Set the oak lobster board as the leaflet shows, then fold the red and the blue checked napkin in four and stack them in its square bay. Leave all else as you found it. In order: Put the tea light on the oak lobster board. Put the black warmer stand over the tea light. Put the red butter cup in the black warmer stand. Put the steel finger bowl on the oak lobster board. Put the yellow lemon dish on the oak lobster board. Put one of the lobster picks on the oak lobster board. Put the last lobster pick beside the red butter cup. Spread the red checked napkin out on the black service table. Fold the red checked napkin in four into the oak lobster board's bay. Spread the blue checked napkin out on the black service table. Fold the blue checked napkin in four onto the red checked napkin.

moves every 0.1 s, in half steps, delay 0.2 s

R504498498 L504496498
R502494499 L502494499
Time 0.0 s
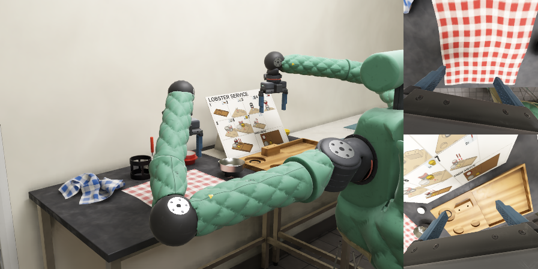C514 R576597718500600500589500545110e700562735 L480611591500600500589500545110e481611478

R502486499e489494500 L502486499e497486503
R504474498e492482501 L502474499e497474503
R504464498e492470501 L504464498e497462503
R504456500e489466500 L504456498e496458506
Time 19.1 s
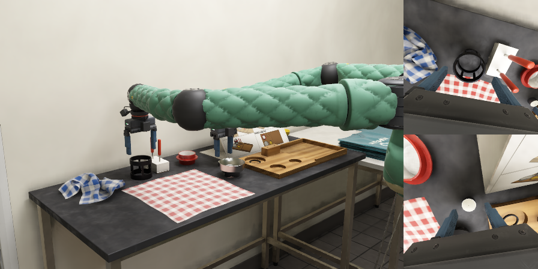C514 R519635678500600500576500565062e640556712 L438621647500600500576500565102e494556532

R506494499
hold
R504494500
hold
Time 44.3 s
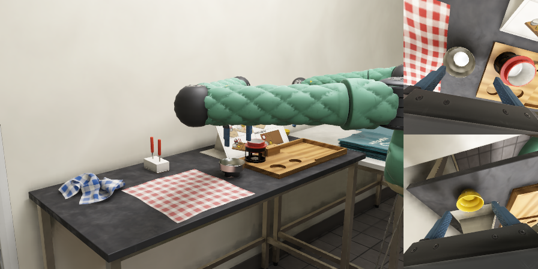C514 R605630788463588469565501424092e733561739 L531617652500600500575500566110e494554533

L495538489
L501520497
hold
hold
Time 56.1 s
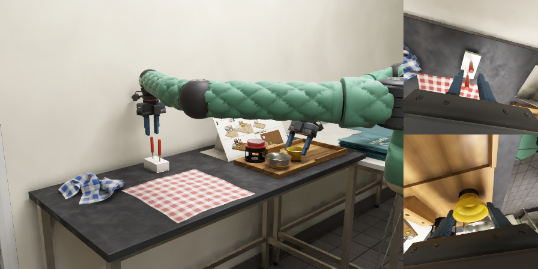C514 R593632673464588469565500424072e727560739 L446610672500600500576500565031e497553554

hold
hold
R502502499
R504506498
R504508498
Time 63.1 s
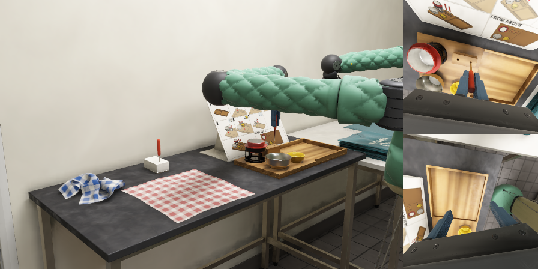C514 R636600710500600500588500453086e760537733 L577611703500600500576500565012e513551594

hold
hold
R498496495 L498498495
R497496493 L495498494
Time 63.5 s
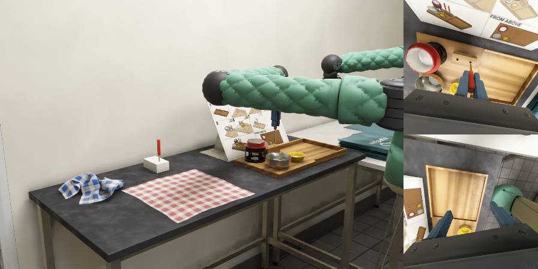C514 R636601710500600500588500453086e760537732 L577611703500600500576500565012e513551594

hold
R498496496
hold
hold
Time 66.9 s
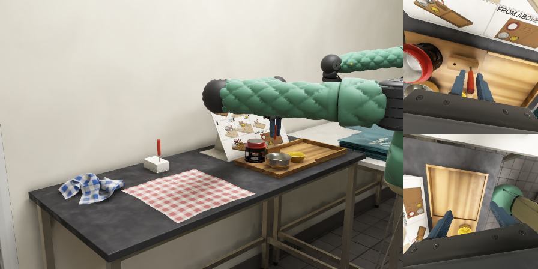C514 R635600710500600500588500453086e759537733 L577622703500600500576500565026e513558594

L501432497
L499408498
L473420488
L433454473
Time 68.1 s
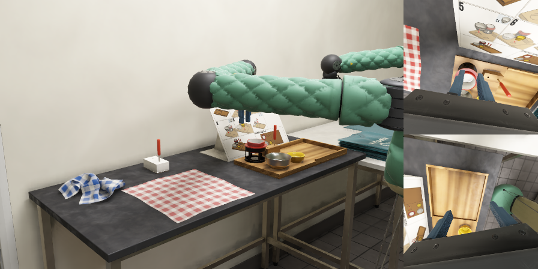C514 R635600710500600500588500453086e760537733 L539604691500600500576500565029e502549571

L391494463
L395498462e491502465
L394498460
L398496463
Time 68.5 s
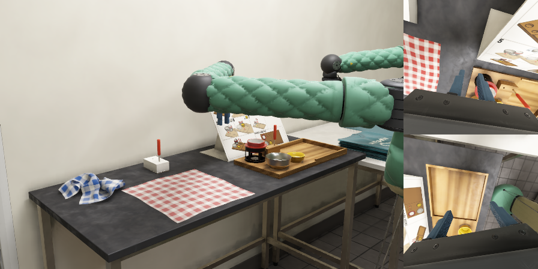C514 R635600710500600500588500453086e760537733 L516604683500600500576500565029e498549559

L397496461
L395496462500500500503e496506482
L392498461e497504484
L393498463e499504492
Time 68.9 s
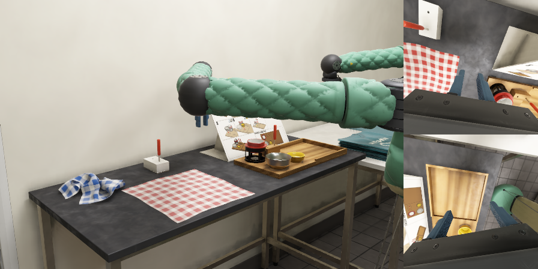C514 R635600710500600500588500453086e760537733 L494604675500600500576500565029e496550549

L393498463e500506491
L398498463e500508504
L401498466e502508504
L413508467e500510515
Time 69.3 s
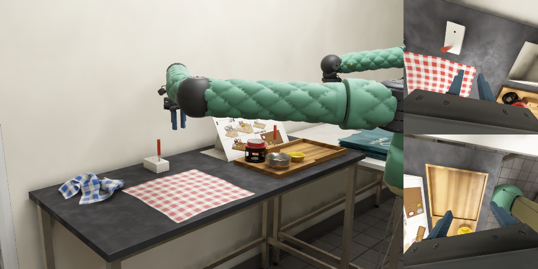C514 R635601710500600500588500453086e760538733 L471604668501600500576500565032e495550543

L438524475
L474532490
L497528497
hold
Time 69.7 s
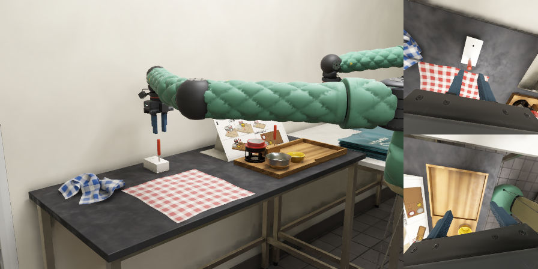C514 R635600710500600500588500453086e760537733 L454608662501600500576499565032e495551541

hold
hold
hold
hold
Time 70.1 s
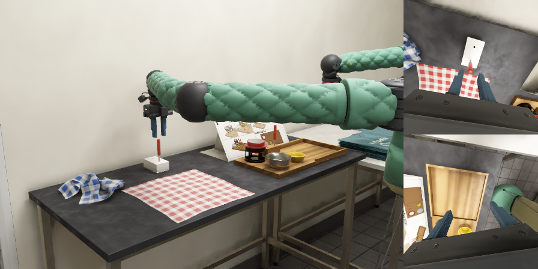C514 R635600710500600500588500453086e760537733 L454610662500600500576500565032e495553541

L504498500
hold
hold
hold
L501510497
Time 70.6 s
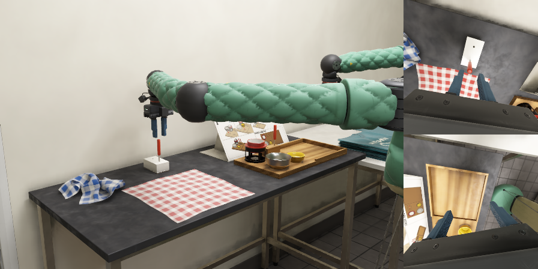C514 R635600710500600500588500453086e760537733 L455610662500600500576500565032e495553541

L499524498
L499534498
L500536500
L502540499e504522523
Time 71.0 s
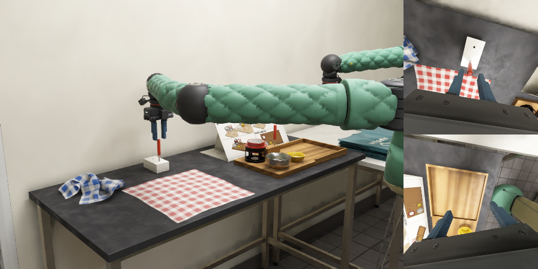C514 R635600710500600500588500453086e760537733 L454614662500600500576500565032e495554541

L501540497e504520523
L501532497e504520523
L502524499e504518523
L504512498
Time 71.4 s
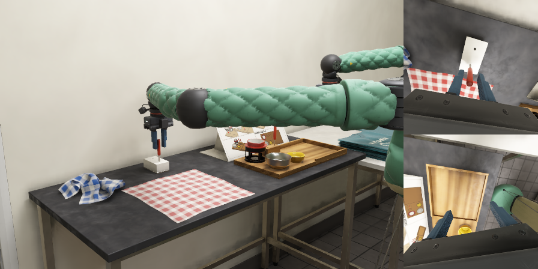C514 R635600710500600500588500453086e760537733 L454623662500600500576500565032e495557542

hold
hold
L501496497501500502468
hold
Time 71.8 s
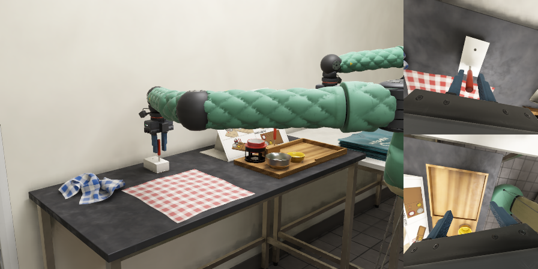C514 R635600710500600500588500453086e760537733 L454626662500600500576500565032e495559542

hold
hold
hold
hold
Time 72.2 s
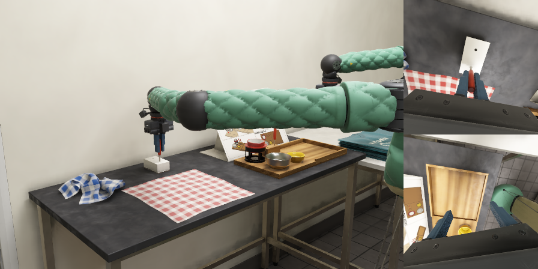C514 R635600710500600500588500453086e760537733 L454626662499600500576500565012e495559541

L502478499
L502458499
L502444499
L502438499
L501424497e503474521
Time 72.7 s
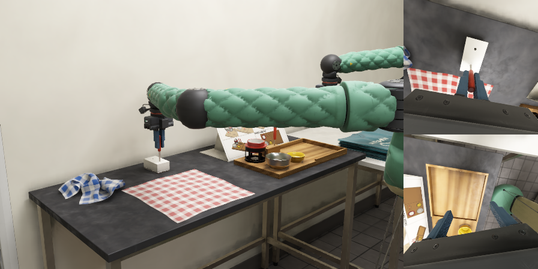C514 R635600710500600500588500453086e760537733 L454621662500600500576500565012e495557541

Re486500504 L504408498e503464521
L514396502e504464523
L532400508e505466522
L562420516499490498500e505470526
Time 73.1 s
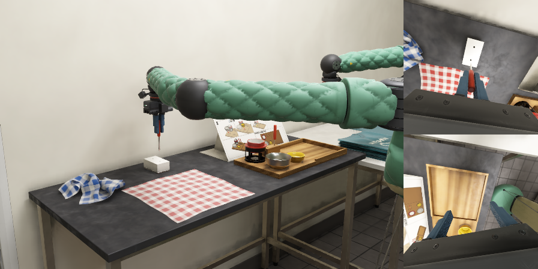C514 R635600710500600500588500453086e760537733 L455604662499600500576500565012e495551541

L588448524499478498500
L601472529500474500500
L606488531500474500500
L610498529499474498500e506498537
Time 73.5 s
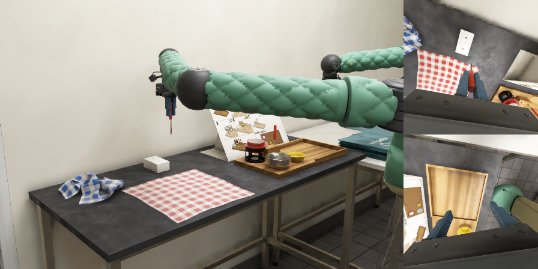C514 R635600710500600500588500453086e760537733 L469589667500600500569500573012e495544542

L610498529499476498500
L607496528502476499500
L610496529502476499500
L607496528499476498500e510500551
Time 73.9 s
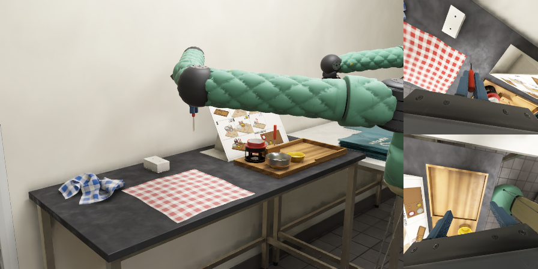C514 R635600710500600500588500453086e760537733 L492589674499600500554500584012e496542546

L608498530499476498500e511498554
L605498529502476499500e513498558
L607498528502476499500
L609496528500476500500
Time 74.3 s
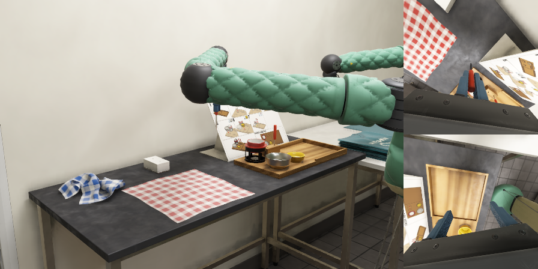C514 R635600710500600500588500453086e760537733 L515589680500600500537500593012e497542553

L605496527499478498500
L607496528501476497500e521496567
L607498528502476499500
L605502527500474500500
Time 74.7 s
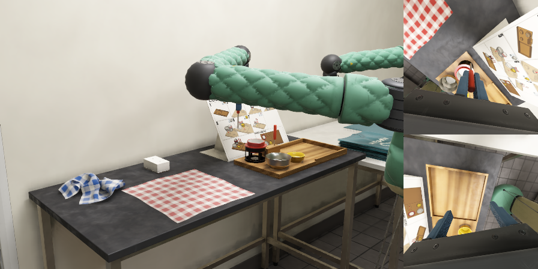C514 R635600710500600500588500453086e760537733 L538589687500600500520500598012e500541564

L605512527500474500500
L587528522500480500500
L571548516502486499500e522524554
L541566508501492497500e514534535
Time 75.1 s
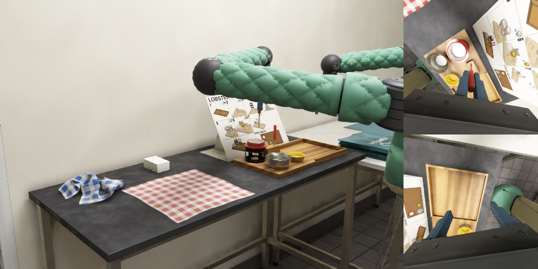C514 R635600710500600500588500453086e760537733 L561591694499600500501500600012e505540578

L516576502
L503566497
L500548496
L501522497
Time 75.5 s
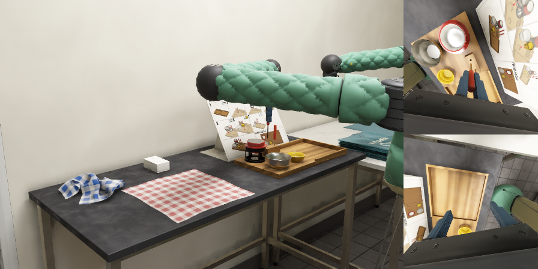C514 R635600710500600500588500453086e759537733 L568606696500600500496500600012e508546584

L501504497
hold
hold
hold
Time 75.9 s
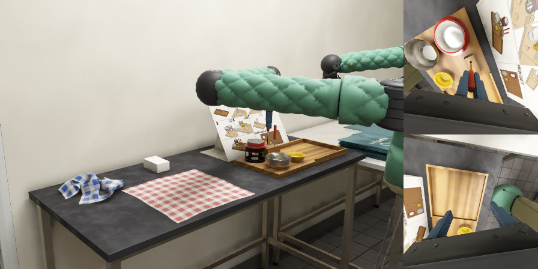C514 R635600710500600500588500453086e760537733 L569611696500600500496500600012e508550584

hold
L498498496
L498498495
L498496496
L498496496
hold
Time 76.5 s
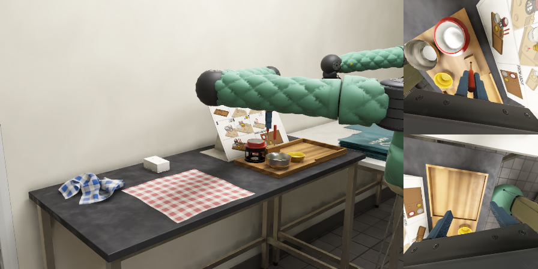C514 R635600710500600500588500453086e759537733 L568611696500600500496500600012e508550584

hold
L501500497
L501504497
L502506499
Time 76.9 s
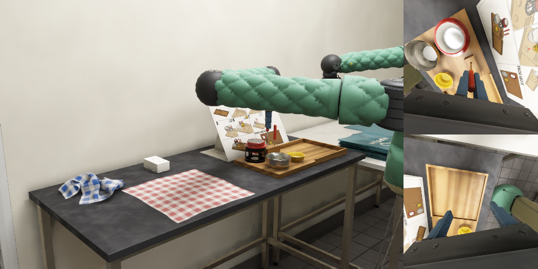C514 R635600710500600500588500453086e759537733 L568611695500600500496500600012e508550584

L502508499
L503508497
L501508497
L501508497
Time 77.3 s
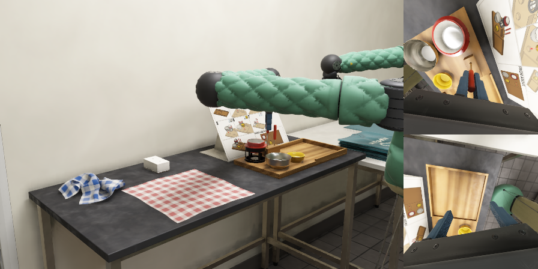C514 R635600710500600500588500453086e759537733 L568613696500600500496500600012e508551584

L501508497
L501508497
L501508497
L500508496
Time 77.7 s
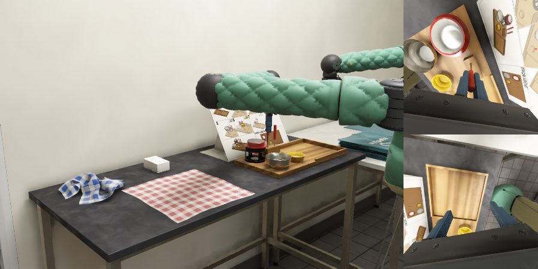C514 R635600710500600500588500453086e759537733 L568615696500600500496500600012e508552585

L498508496e504508509
L499508498e504506509
L501510497
L500510496
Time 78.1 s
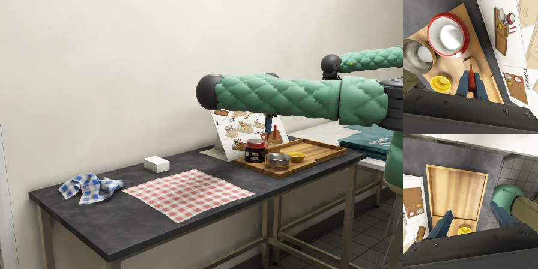C514 R635600710500600500588500453086e759537733 L568618696500600500496500600012e508553585

L498508496
L499508498
L501508497
L501508497
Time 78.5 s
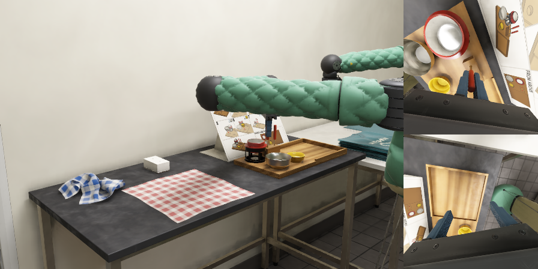C514 R635600710500600500588500453086e759537733 L568620696500600500496500600012e508554585

hold
hold
hold
hold
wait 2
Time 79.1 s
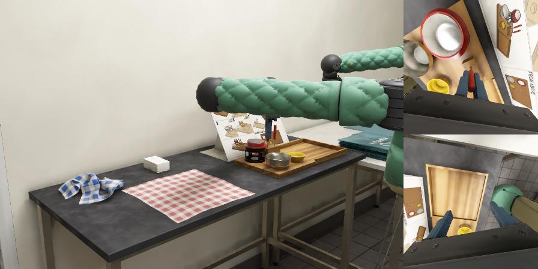C514 R635600710500600500588500453086e759537733 L568622696500600500496500600012e508555585

hold
hold
L501498497501500502514
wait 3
L498484496
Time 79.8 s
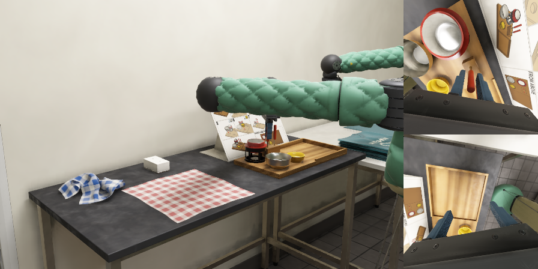C514 R635600710500600500588500453086e759537733 L569622696500600500496500600026e508555585

L498466496
L501440497
L501416497
R491498491 L485418482500498500500e494468487
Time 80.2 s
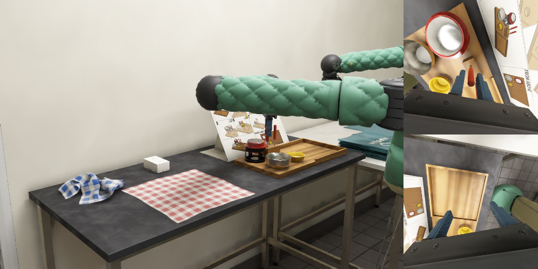C514 R635600710500600500588500453086e759537733 L568618696500600500496500600026e508554585

R474500481500502500500 L458444455500494500500e479480454
R449504464500504500495 L434474431500490500503e470490428
R426510448500506500500 L422492419499486498500e468502415
R413508443500508500491e388496520 L422496419499486498500e472506414
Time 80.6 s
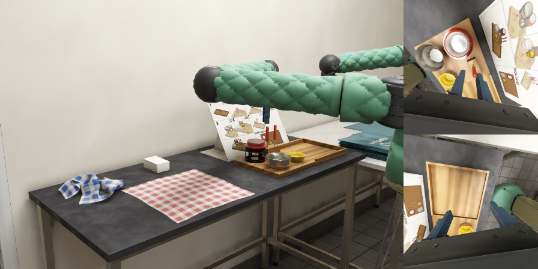C514 R632601708500600500588500452086e756536734 L563604690499600500493500600026e505546579

R409510440500508500500e378492516 L422498419500486500500e472510414
R409510438501508502497e373492511 L424494420500486500500e478506411
R410514435501508502500e371506506 L425500417500486500500e483512413
R410510437500508500496e373506500 L426498419500488500503e487510414
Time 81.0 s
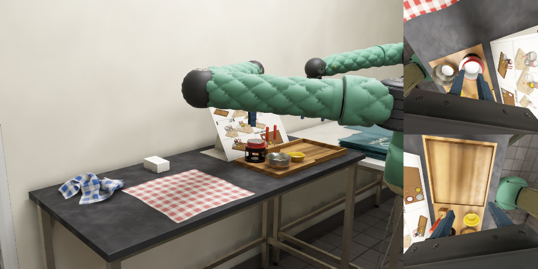C514 R613603696500600500585500448074e735534737 L546603673500600501483499599029e498546559

R410510437500508500500e374504493 L424496420498488501500e488508415
R408512436500508500497e373506487 L424496418498486501500e489508413
R409512438501508502500e378510483 L425498422500486500500e495508417
R409512438501508502496e378512478 L423496421500486500500e502508416
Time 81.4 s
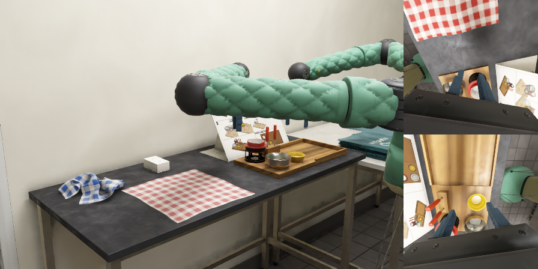C514 R593607683500600500582500442067e709533737 L529604656500600500474500597032e495547537

R411512439501508502500e385514473 L428496423500488500500e502508422
R411512439498508501497e387516468 L428496423499488503504e503510424
R410510442498508501500 L428496423499486503500e507506429
R410510442501508502496 L428496423500486500505
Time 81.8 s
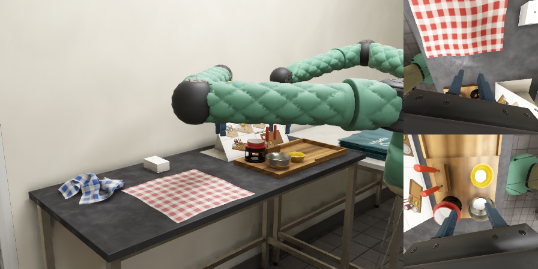C514 R573610669500600500578500437060e684534733 L512604639500600501464499593032e494548516

R411512439501508502500 L425496422500486500500
R411510439501508502496 L425496422500488500500
R411512439501508502500e396518444 L425496422498486501500e516506438
R411510439501508502497e398516439 L427496421498486501500e517502444
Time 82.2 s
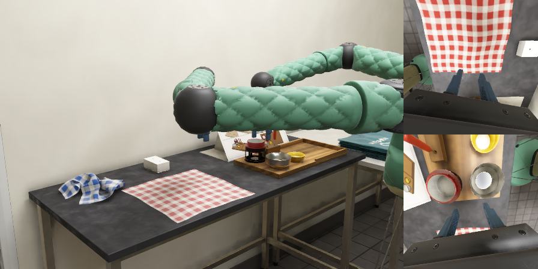C514 R553613656501600500574499433052e661536724 L496604622500600501455499589037e497549497

R411510439499508503500e402522434 L427496421500486500500e513504446
R412512441499510503496 L428496423501488502503e516510449
R410512442501508502500 L428494423499488503500e516508453
R414512445501508502497 L428498423498486501505e514508463
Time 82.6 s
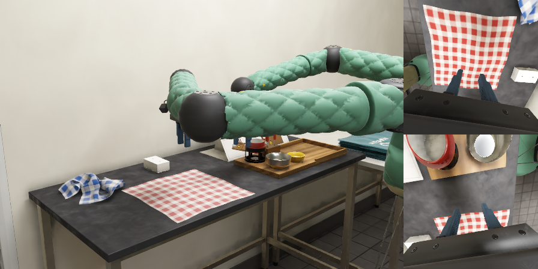C514 R533616643500600500570500428045e641538712 L479604605500600501446500584037e501550482

R418518445501508502500 L425506422500484500500e515506465
R441528461 L434522431500486500500
R474534481 L449538444499490503500
R497528497 L466558463
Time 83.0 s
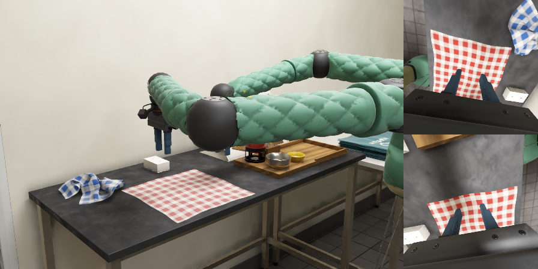C514 R514620631501600500565500424042e623542697 L463605589500600501438500578042e505551470

R503510503 L486570484
R503500503 L498568496500500500500
L504556498
L504532498
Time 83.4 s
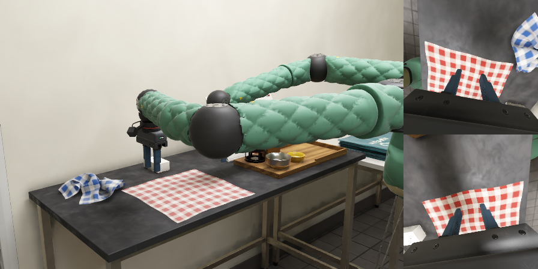C514 R512625630500600500565500424042e620546694 L456619582499600500435500576042e507554466

R504496498500502500500 L504512498
hold
hold
hold
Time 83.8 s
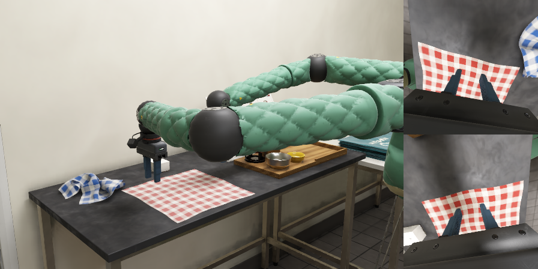C514 R512625630500600500565500424042e620546694 L456626582500600500435500576042e507555466

hold
hold
R505498502 L505496502
hold
R505496502 L505494502
